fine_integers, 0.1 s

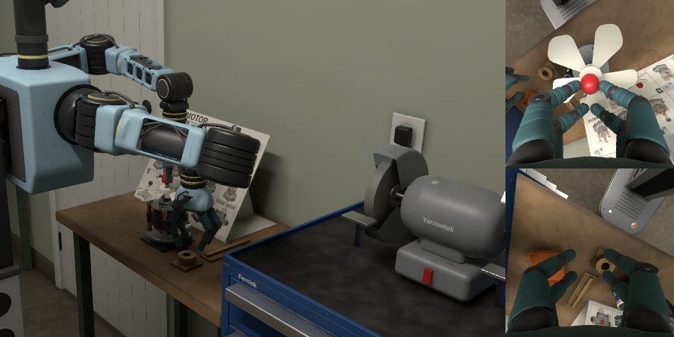R 293 -233 91, 0 0 -100, -45 89 0, 37, tips 19 -27 131, 19 27 131, -19 27 131, -19 -27 131. L 371 -57 184, 0 1 -100, 49 87 1, 22, tips 19 19 131, 19 -19 131, -19 -9 128, -19 9 128. Base. Camera -509 -1252 705, 66 68 -32, 73 -68 3
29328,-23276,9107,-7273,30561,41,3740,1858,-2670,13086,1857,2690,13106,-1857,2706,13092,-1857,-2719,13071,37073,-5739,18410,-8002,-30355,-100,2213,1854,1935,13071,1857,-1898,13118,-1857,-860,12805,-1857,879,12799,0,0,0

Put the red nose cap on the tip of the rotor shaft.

29330,-23245,9118,-7275,30563,31,3788,1858,-2629,13072,1857,2725,13112,-1857,2760,13092,-1857,-2723,13078,37134,-5623,17158,-8001,-30361,-86,712,1854,1374,12925,1857,-880,12802,-1857,-908,12794,-1857,927,12787,6,5,1
